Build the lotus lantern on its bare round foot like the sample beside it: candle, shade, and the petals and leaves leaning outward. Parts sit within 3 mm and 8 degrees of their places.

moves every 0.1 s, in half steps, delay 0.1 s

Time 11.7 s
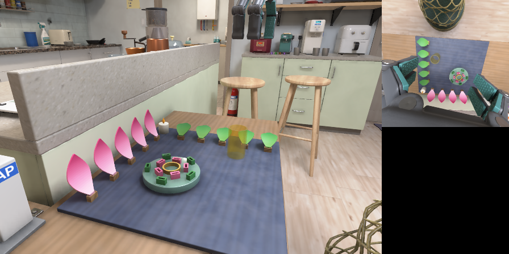C521 R535501383500600500450500414112e622395452

hold
B499500505
B496500517
B493500533
R500500496 B490500548
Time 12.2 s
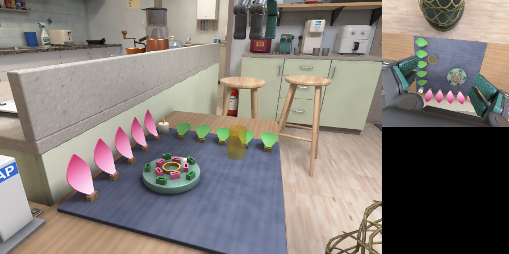C521 R535500376500600500454500411112e619396449

R500500496 B487499559
B486499566
R502498497 B485499568
B486499565
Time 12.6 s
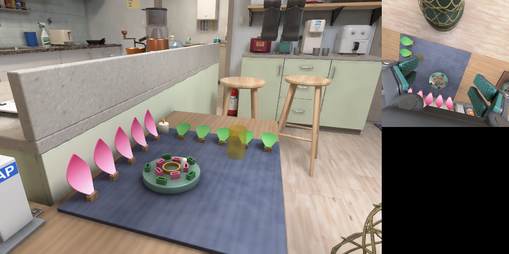C521 R540500347500600500472500404112e608395435

R500500500 B487499559
B489499547
B492500534
R501500503 B496500518
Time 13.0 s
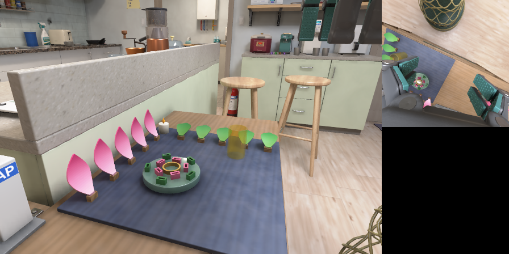C521 R547500326500600500486500401112e602395423

R498500503
R498500503
hold
hold
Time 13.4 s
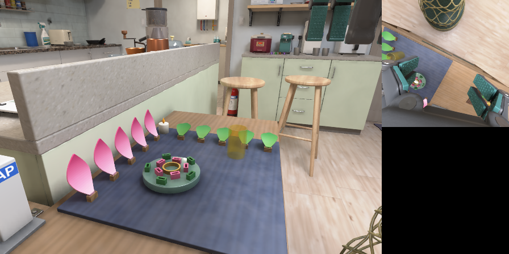C521 R548501326500600500487500401112e601395423

hold
R498502503500500500460
R490508517500502500460
R479516536500508500460
R464526560500520500461
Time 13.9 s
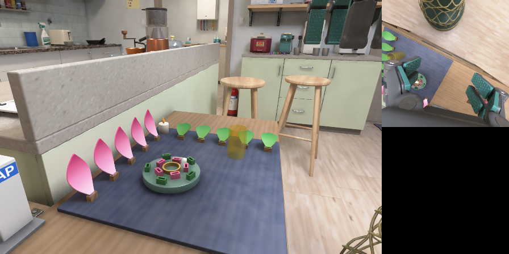C521 R546502328500600500486500401084e601396425

R453532579500534500500e500504532
R445538593500548500500e501504531
R440544602500560500500e506500522
R436546604502570501500e507498511
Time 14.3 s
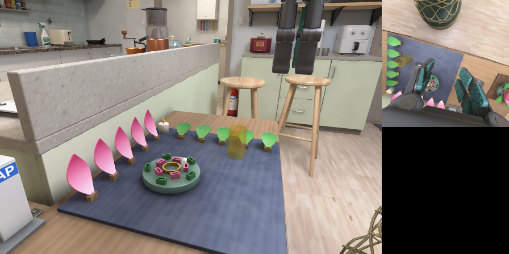C521 R535510346500600500458500409058e601397431

R438544605502576501500e504498500
R437546607502580501500e501498494
R437546607502582501500e494500490
R435546606502580501500e487506486
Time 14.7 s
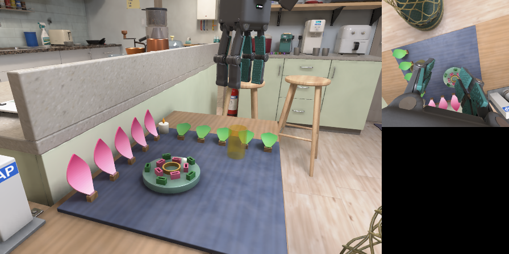C521 R521520369501600499415500447058e600397432

R436544604502578501500e481510485
R435544606502574501500e474516490
R435544606502568501500e466520495
R436546604502558501500e461528503
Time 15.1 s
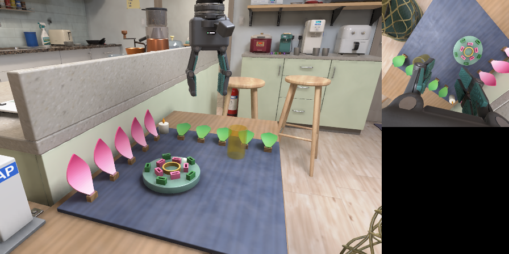C521 R507530392501600499400501501058e595401431

R435546606502548501500e458534513
R435548606502528501500e455542530
R435548606e454548545
R436546604e456554553
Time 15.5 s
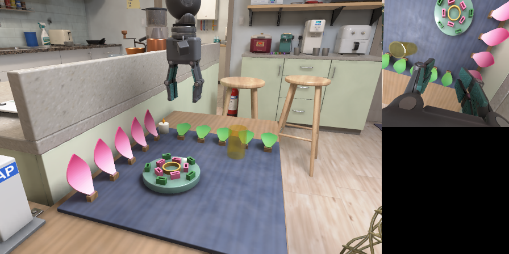C521 R493540415501600499405501530058e585410438

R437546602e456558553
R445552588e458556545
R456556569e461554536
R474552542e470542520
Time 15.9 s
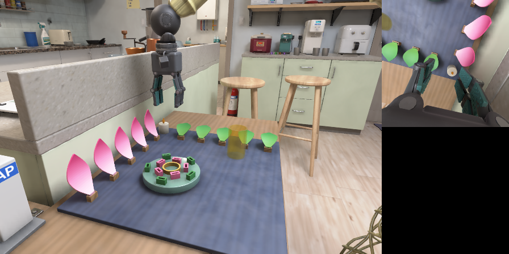C521 R481551436501600499405501530058e575423448

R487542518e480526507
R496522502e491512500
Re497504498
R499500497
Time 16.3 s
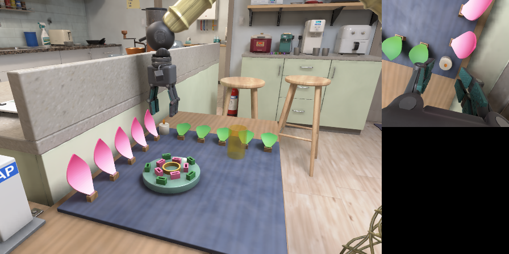C521 R478558440501600500405501530058e572427449

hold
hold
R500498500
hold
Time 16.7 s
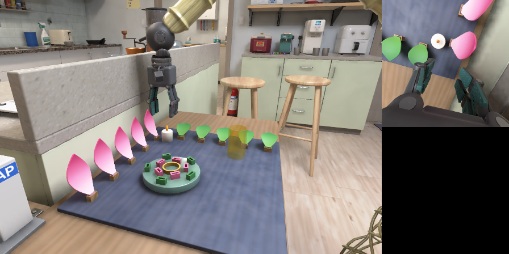C521 R478558440500600500405500530058e572427449

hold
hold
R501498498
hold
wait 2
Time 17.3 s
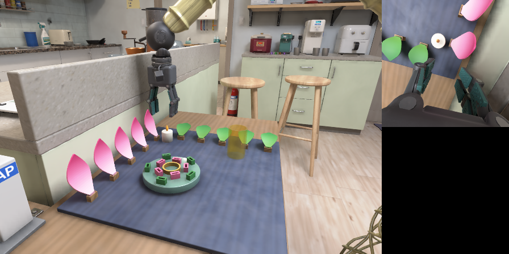C521 R478558440500600500404500530058e572427449

R509490496500486500500
R519482490500468500500
R530482487500444500500
R537492484500422500500e529494551
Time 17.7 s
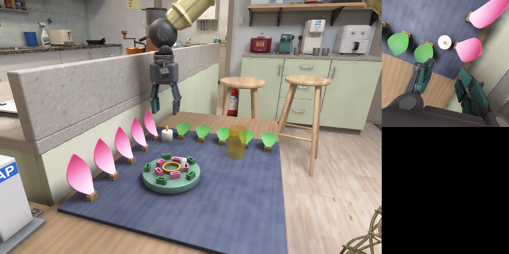C521 R482555439500600500400500506058e576424453

R536498481500408500500e527504561
R532500479500404500500e522510559
R521500471500400500500e513518554
R508498466498400499500e502528545
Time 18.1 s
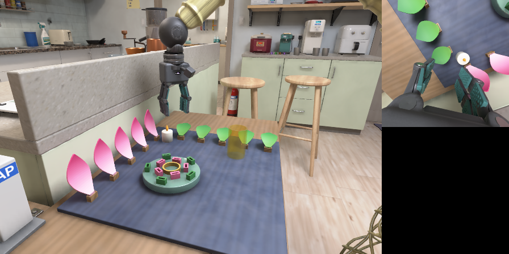C521 R488555434499600500421500439058e581426465

R494500467499398497500e492538539
R482500467500400500500e484544532
R475504467500408500500e479544525
R474506469500420500500e477542517
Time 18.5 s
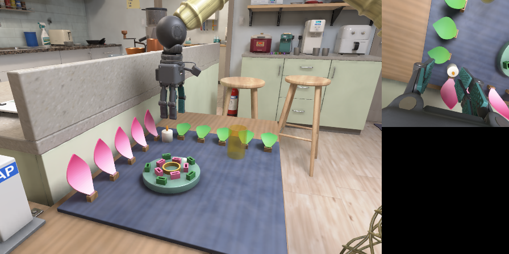C521 R485555427500600500484500401058e578435472

R479512476500444500500
R487516483500466500500
R494510490
R498504496499496502500
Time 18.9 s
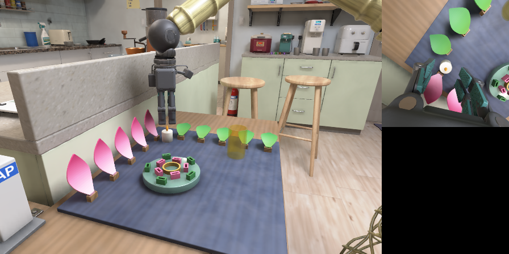C521 R482558423500600501513500401058e574440472

hold
hold
hold
R503518499
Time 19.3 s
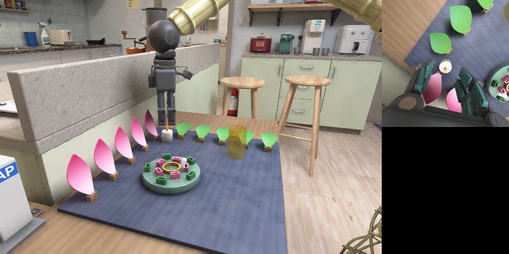C521 R482558423500600500514500401058e574440473

R503538499
R500548500
R500544500e484524500
R501532498
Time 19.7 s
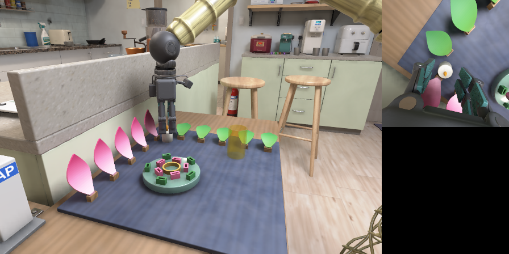C521 R482567423500600500514500401058e571444472

R503524499500500500500
R500514500
hold
R500498500
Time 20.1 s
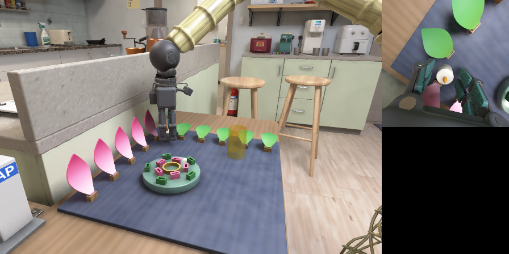C521 R482570423500600500514500401058e570446472

R500498500500500500470
hold
hold
hold
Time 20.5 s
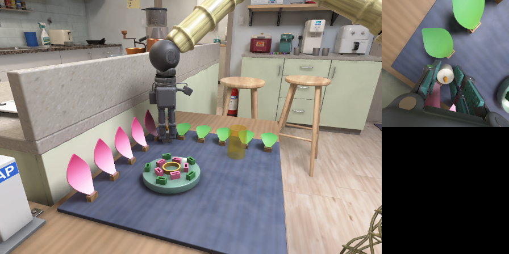C521 R482570423500600500513500401032e570446472

hold
R501498498500500500495
hold
hold
R500500500
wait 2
R502484492
R504468477500504500500
R507462447500512500500
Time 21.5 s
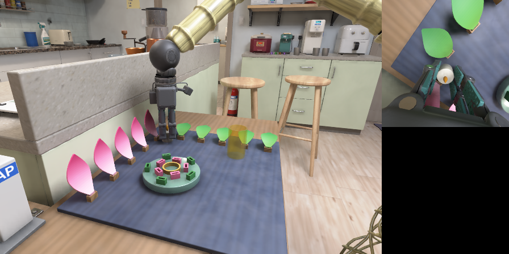C521 R482568422500600500513500401032e570443470

R512468415500520500500e490470448
R514472391501530498500e486466428
R516472378500538500500e484462410
R519470370500542500500e487460401
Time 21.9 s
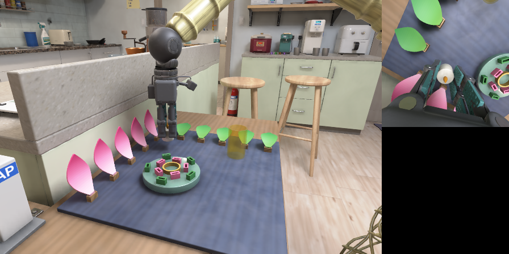C521 R485561402500600500495500400032e568435455

R517470374500540500500e491464403
R515478384498534499500e493472411
R512488406498524499500e493482427
R509504436500512500500e493496452
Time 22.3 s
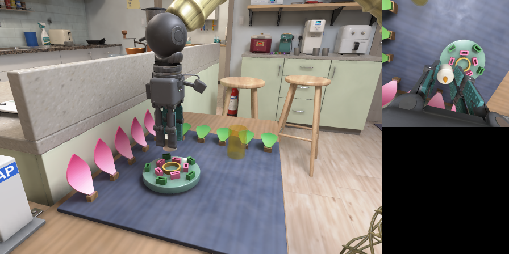C521 R489556376500600500468500405032e566429435

R505518466499504502500
R502516488
R501506498
R500500500
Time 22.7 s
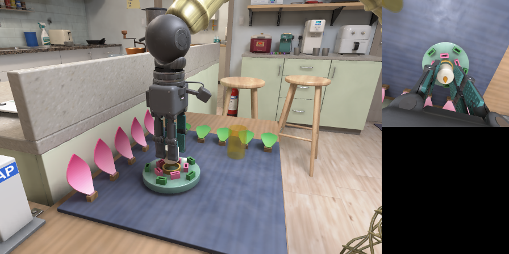C521 R490559369500600500464500407032e565430432

hold
hold
hold
R500508500501500498500
R500516500502500497500
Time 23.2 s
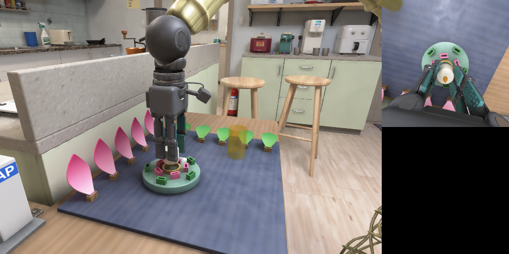C521 R490559369500600500464500407032e564431431

R500516500
R500510500
R502508501
R500510500
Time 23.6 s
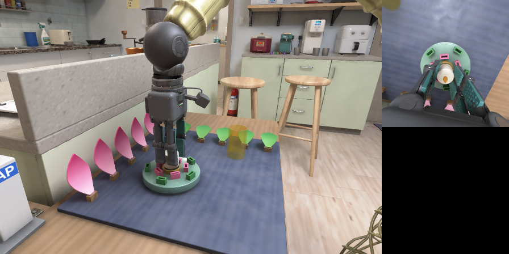C521 R490562369501600501464501407032e563432430

R500512500
R500514500
R500510500
R500504500
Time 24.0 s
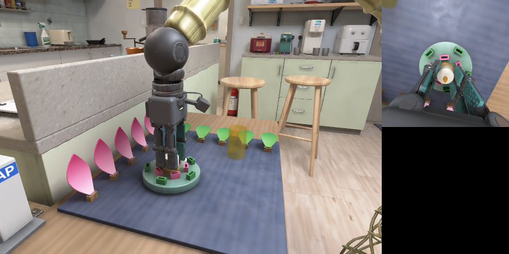C521 R490565369501600501464501407032e562433430

hold
hold
R500500500500500500514
hold
hold
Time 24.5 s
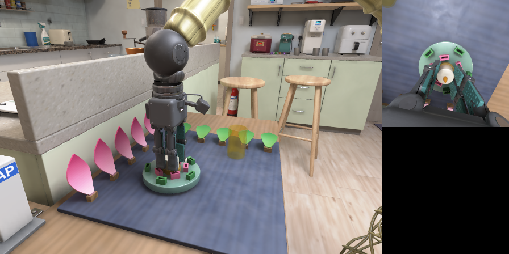C521 R490565369501600501464501407043e562433430

hold
R501488498
R501466498
R516446509e527468522
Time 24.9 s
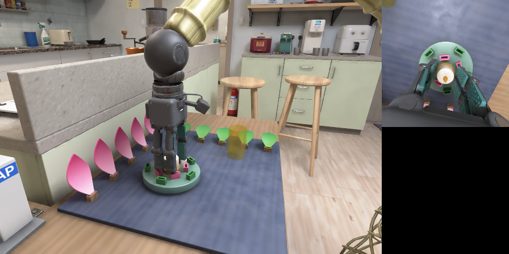C521 R490563369501600501464501407046e564432430

R541434528e543452541
R569442549500514500528e562436545
R594464561500536500500
R607480568500554500500
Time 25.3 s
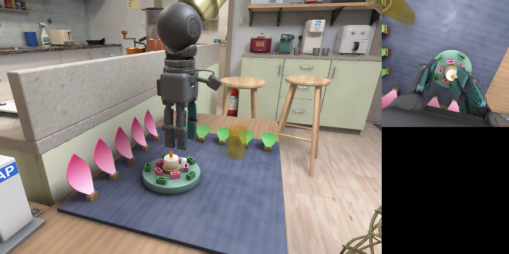C521 R501551377501600501457501410052e576418438

R609484571499566502500
R606486569500556500500e583432515
R596488562501530498500e573452530
R575498550501510498500
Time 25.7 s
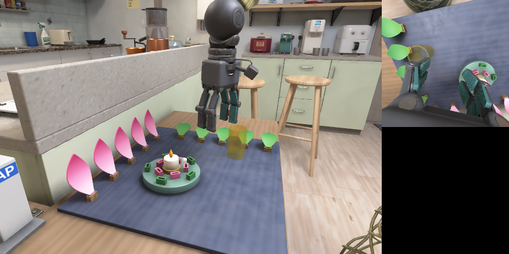C521 R524548392499600500425499434074e594404442

R554508535
R530512517
R510508506
R501504503
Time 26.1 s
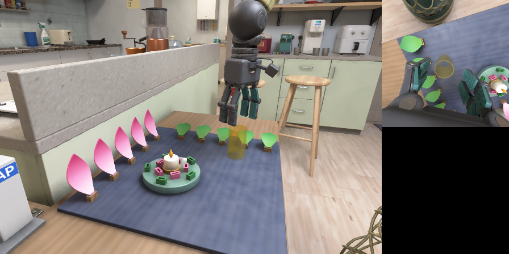C521 R533549398499600500424500435074e599401444

hold
hold
hold
R501518498
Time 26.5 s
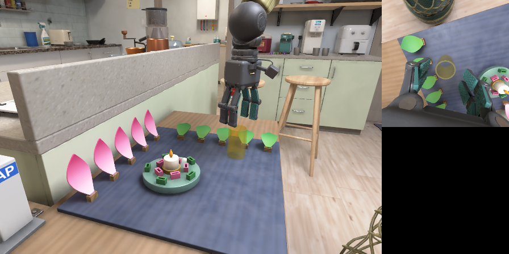C521 R533549399500600500424500435074e598401444

R501534498
R501540498
R500538500
R500530500e477514496
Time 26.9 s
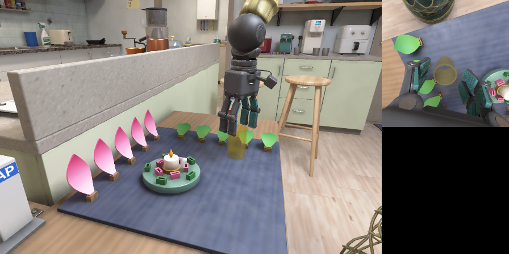C521 R533557399500600500424500435074e593404441

R501522498e484512500
R500514500e492506498
R500504500e498502499
Re500498500
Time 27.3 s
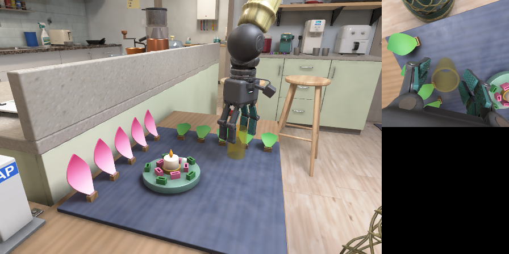C521 R533561399500600500424500435074e591406440

hold
R501500498500500500472
hold
hold
